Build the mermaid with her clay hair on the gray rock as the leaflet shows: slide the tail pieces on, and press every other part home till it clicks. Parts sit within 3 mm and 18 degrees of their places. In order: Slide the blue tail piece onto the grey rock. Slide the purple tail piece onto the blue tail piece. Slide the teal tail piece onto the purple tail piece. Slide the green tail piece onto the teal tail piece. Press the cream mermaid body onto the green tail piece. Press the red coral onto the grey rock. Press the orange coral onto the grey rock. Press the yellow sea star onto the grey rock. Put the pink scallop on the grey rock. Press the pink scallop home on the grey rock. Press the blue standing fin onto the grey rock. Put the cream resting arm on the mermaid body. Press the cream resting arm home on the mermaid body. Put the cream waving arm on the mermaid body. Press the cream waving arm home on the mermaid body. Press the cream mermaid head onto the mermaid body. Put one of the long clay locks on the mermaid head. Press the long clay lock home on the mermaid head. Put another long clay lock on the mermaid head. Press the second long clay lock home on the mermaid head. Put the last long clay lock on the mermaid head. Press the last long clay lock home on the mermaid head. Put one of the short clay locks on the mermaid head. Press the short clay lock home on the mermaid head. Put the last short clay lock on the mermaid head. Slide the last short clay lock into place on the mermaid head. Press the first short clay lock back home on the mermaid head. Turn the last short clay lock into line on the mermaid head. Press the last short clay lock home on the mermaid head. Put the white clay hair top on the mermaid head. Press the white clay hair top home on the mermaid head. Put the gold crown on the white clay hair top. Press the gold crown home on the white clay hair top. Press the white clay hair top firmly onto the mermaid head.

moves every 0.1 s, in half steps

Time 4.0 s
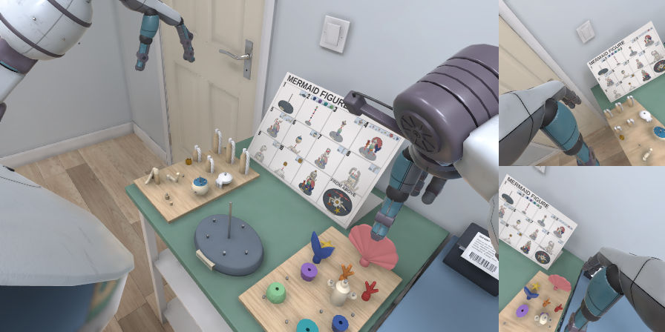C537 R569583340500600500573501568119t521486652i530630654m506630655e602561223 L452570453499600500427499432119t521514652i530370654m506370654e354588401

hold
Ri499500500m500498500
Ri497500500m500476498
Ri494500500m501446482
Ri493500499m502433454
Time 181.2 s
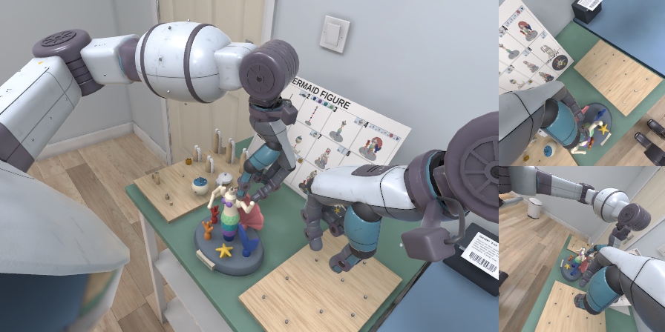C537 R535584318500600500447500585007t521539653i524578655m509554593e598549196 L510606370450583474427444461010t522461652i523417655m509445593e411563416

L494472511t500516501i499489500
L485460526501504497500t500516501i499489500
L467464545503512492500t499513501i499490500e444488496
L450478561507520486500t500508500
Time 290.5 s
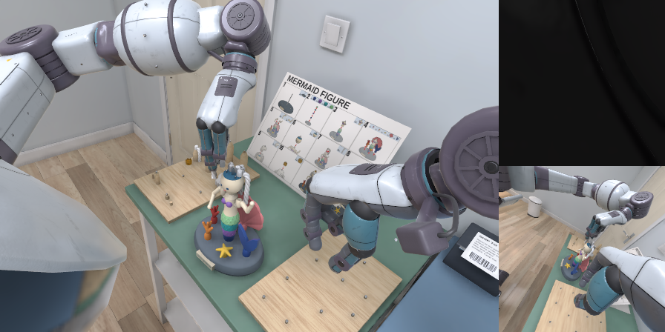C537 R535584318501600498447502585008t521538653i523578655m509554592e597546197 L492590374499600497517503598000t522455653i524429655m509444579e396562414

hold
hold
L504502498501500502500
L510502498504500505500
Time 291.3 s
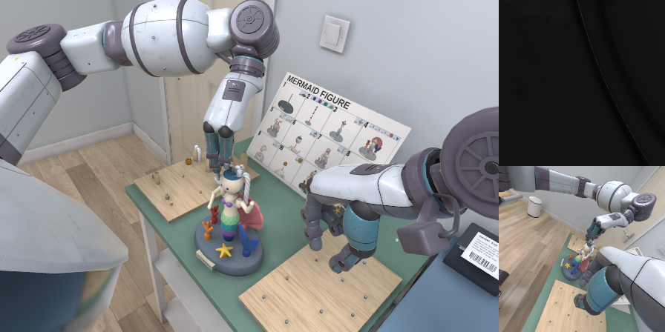C537 R535584318501600498447502585008t521538653i523578655m509554592e597546197 L494591374495600500517501598000t522455653i524429655m509444579e400561415

L500508500
L500508500
L500510500
L501510502
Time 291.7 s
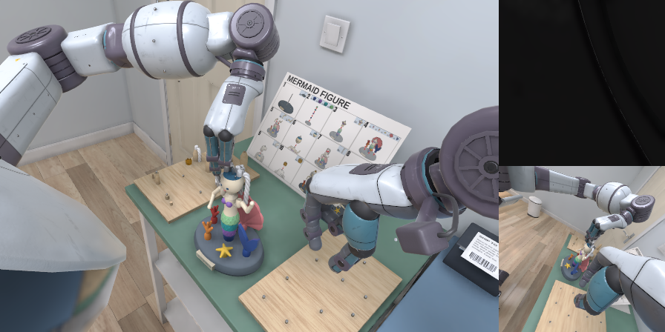C537 R535584318501600498447502585008t521538653i523578655m509554592e597546197 L494592374495600501517500598000t522455653i524429655m509444579e400562415

hold
L500502500
hold
hold
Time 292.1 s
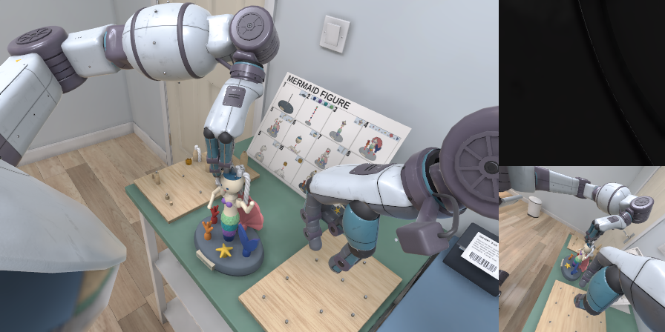C537 R535584318501600498447502585008t521538653i523578655m509554592e597546197 L494593374495600501517500598000t522455653i524429655m509444579e400562415

L500500500t501492498i501508497
L500498500t500497499i500503499
Lt500501500i500499500
L500498500
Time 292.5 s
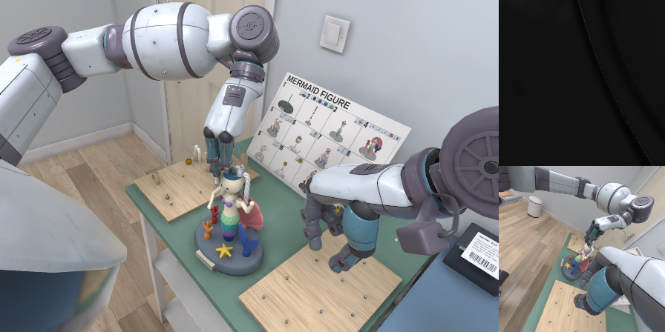C537 R535584318501600498447502585008t521538653i523578655m509554592e597546197 L494593374495600501517500598000t522456653i524428655m509444579e400562415

L500496500t501501500i500499500
Li500499500e499490498
L502490504497500499500t501503500i500497500
L502484506496498500500t500506500i499493500m500502503
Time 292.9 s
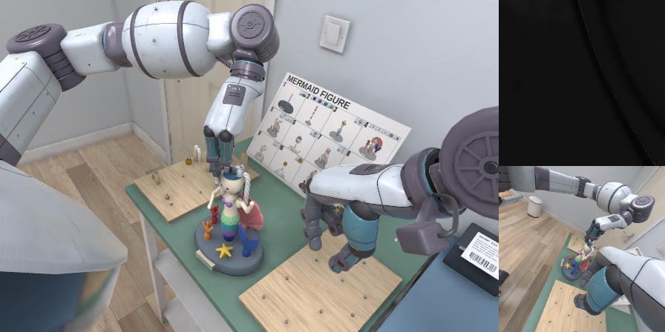C537 R535584318501600498447502585008t521538653i523578655m509554592e598547197 L494592374495600500517501598002t522457653i524427655m509444579e400561415

L502482510485490500500t499510500i498491500m500501504
L504486514474484500500t499510500i499491500m500501509
L504492520463478501500t499506500m500499506
L503496523456474499500t500503500m500500504
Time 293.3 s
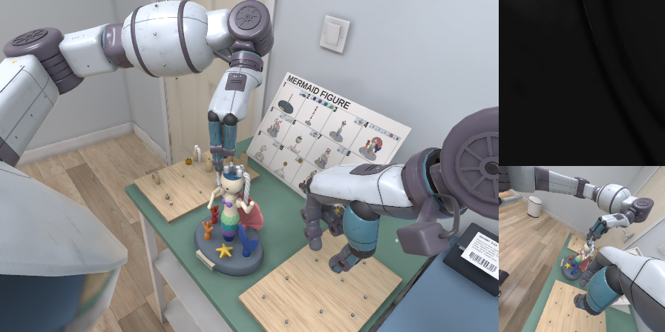C537 R535584318501600498447502585008t521538653i523578655m509554592e597547197 L495589376495598483507517598016t521468653i523417655m509445586e397564415

L503502523453470496500m500500503e457538497
L502508521454472494500e452538495
L500514515462476492500m500500503e456532493
L500516511469482494500m499500503
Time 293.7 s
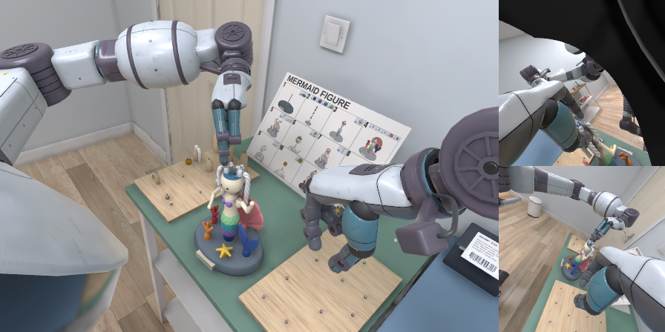C537 R535584318501600498447502585008t521538653i523578655m509554592e598547197 L496589379504588454490547588018t521468653i523416655m509445589e388571414

L500512504481488495500
L498510501488492497500m500500502
L500504500m500500502
hold
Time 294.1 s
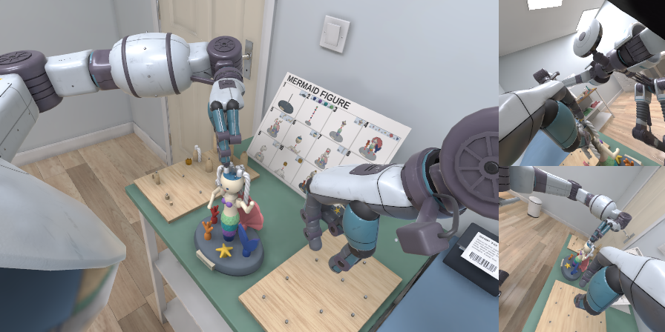C537 R535584318501600498447502585008t521538653i523578655m509554592e597546197 L496591379510583445486556582018t521468653i523416655m509446592e384575413

hold
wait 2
L500502500
L503504501
L503508503
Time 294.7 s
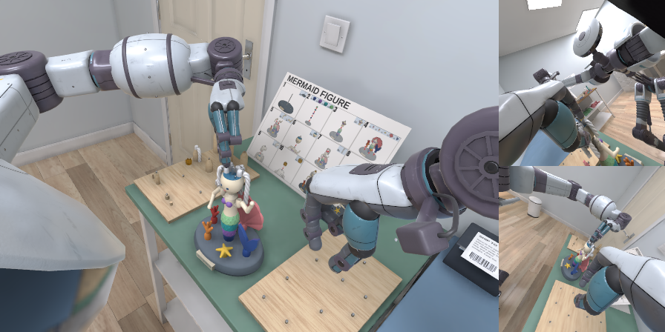C537 R535584318501600498447502585008t521538653i523578655m509554592e597546197 L496592379510583445486556582018t521468653i523416655m508446593e384575413

L503510501
L502510499
L502510499
L502510499
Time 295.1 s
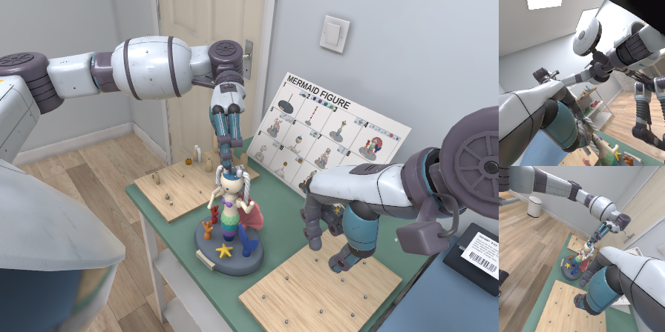C537 R535584318501600498447502585008t521538653i523578655m509554592e597546197 L497593379510583445486556582018t521468653i523414655m508446593e385575413

L501512497i499501499
L503514497
L504518498
L504520498i500503500
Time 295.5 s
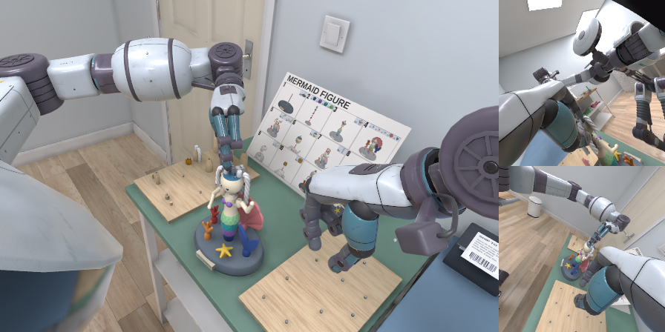C537 R535584318501600498447502585008t521538653i523578655m509554592e597546197 L497594379510582444486557581019t521468653i522412655m508445593e385576413

L504524498i500505500
L504526498
L503500501500500500500i501508500
L504500498503500501500
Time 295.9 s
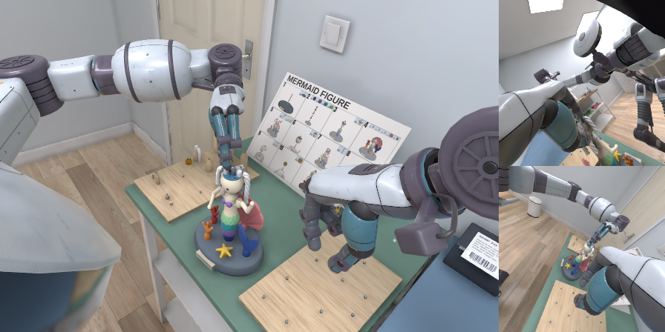C537 R535584318501600498447502585008t521538653i523578655m509554592e597546197 L497594379511581443487558580018t521468653i522414655m508446593e385577413

Li501508499
Li500506499
Li500506499
hold
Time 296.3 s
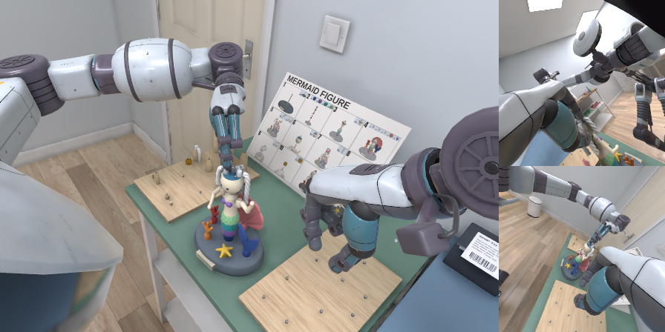C537 R535584318501600498447502585008t521538653i523578655m509554592e597546197 L497594379510582444487557581018t521469653i523416655m508446593e385577413

L502506499t500499500i500503500
L502498499i500502500
L502490499503498501500t500494499i501507499m500500499
L499488503m500500497
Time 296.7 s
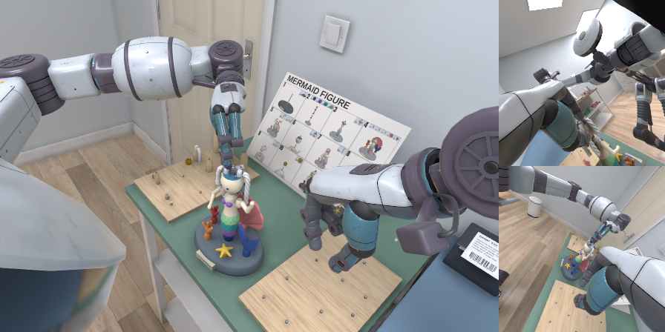C537 R535584318501600498447502585008t521538653i523578655m509554592e597546197 L497592379510583445486556582013t521466653i523419655m508446593e385576413

L494490511501494502500t500494499i501506499
L483492531504486505500t501495499i501504499m500500497
L472494551505476507500t500503501i500498501m500500502e448488485
L462498569507462510500t500499500i500501500e427488477
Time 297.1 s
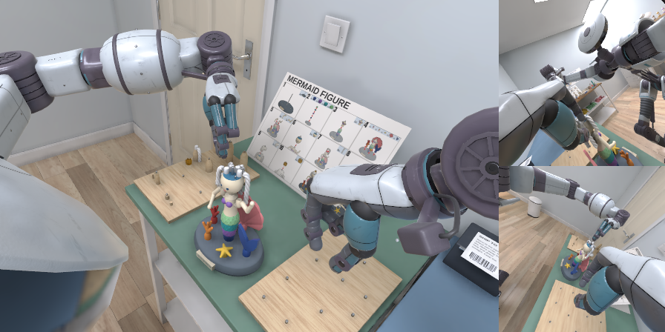C537 R535584318501600498447502585008t521538653i523578655m509554592e598546197 L493591387514585448474553580008t522463653i524422654m508446591e379575412

L459508581508450514500t501491498i501510498m500500499e413492470
L460518585508442518500t500501500i499498500m500500501e411496464
L465526580507440521500i499495501
L471532574504438520500t499507502
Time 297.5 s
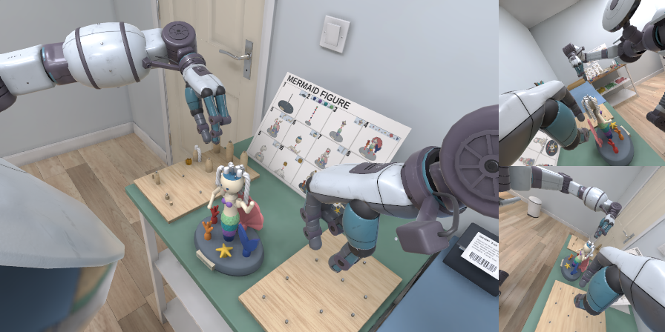C537 R535584318501600498447502585008t521538653i523578655m509554592e597546197 L486595404520589460437543564008t522462652i523421654m508446592e362574405

L475538568502438521500
L478540564500438520500
L479542561498436520500
L480548561495436519500
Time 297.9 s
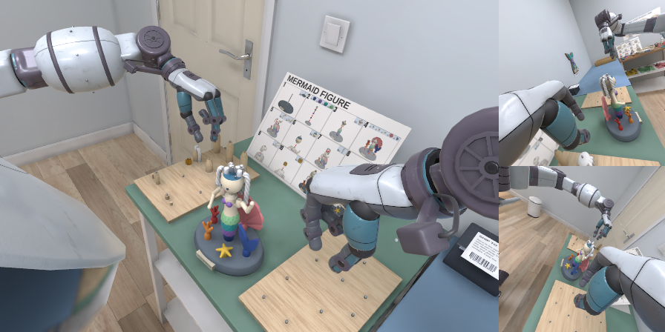C537 R535584318501600498447502585008t521538653i523578655m509554592e597546197 L481604418522592468409531528011t521464653i523420655m508446593e349575398

L481550558493438518500
L481552558490438517500
L482554560490436517500
L481560563487436514500
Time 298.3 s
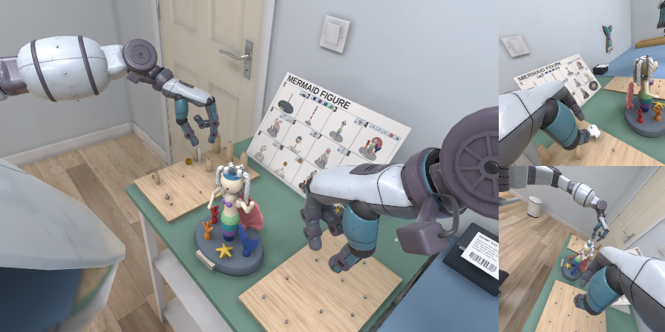C537 R535584318501600498447502585008t521538653i523578655m509554592e597546197 L477615431523593471403519484011t521464653i523420655m508446593e341576393

L479564563486438513500
L478566566485442511500
L480564565486448508500
L483554557489460505500
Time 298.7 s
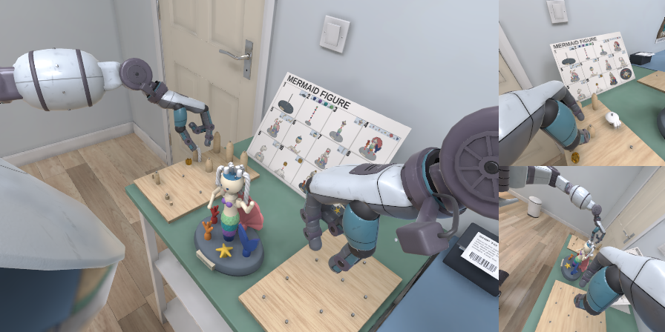C537 R535584318501600498447502585008t521538653i523578655m509554592e597546197 L473628444528591470416508446011t521464653i523420655m508446593e337577390

L489542546493472503500
L493528529497482503500
L498518516499490503500
L499508507
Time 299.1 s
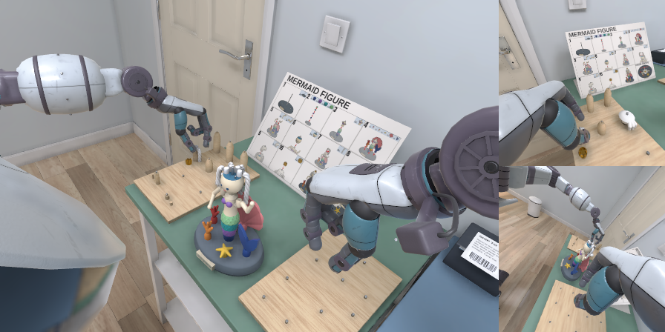C537 R535584318501600498447502585008t521538653i523578655m509554592e597546197 L472633450530591471423505437011t521464653i523420655m508446593e338578391

hold
L501502502
hold
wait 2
L499506498
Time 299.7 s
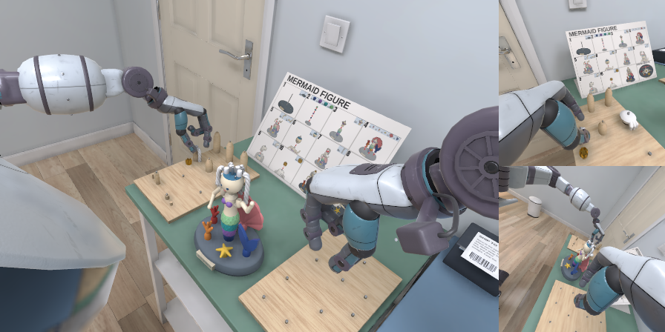C537 R535584318501600498447502585008t521538653i523578655m509554592e597546197 L472633450530591471423505437011t521464653i523420655m508446593e338578391

L497512499500498500500
L497516499
L500516500
hold
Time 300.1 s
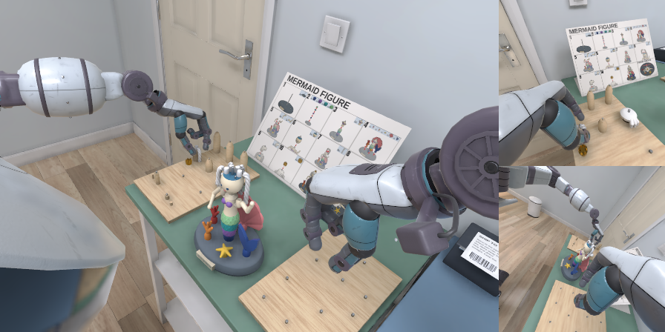C537 R535584318501600498447502585008t521538653i523578655m509554592e597546197 L472636450530591471423505436011t521464653i523420655m508446593e338578391

hold
hold
Lt500497500i500501500
Lt500494500i500505500
Lt500494500
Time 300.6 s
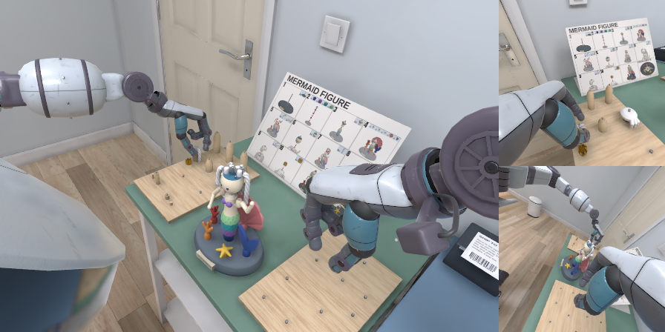C537 R535584318501600498447502585008t521538653i523578655m509554592e597546197 L472636450530591471423505436008t521462653i523421655m508446593e338578391

Lt500494500i501505500
Lt500495500i501505500
Lt500495500i501505500
Lt500495500i500505500
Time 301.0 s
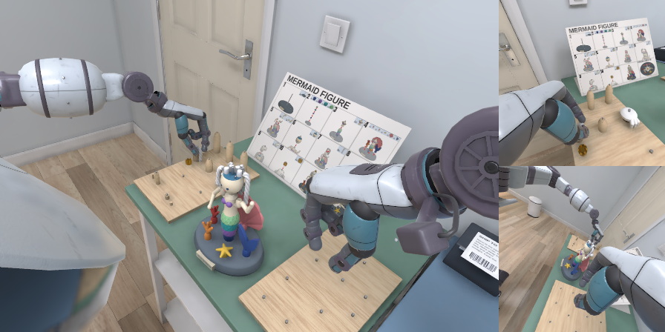C537 R535584318501600498447502585008t521538653i523578655m509554592e597546197 L472636450530591471423505436000t521456654i524427655m508446593e338578391

Lt500498499i500502499
Lt500495498i500505498m500500498
L500502500t501492497i502508497m500501496
L500500500t501490497i501509497
